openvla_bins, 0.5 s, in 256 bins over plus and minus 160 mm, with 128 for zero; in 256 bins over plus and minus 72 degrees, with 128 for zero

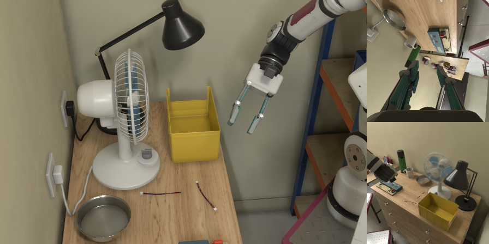R 148 1 1258, -44 88 -16, 89 45 -2, 40. Camera 1105, -1 -77 -63

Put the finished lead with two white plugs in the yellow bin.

109 153 152 165 133 122 85
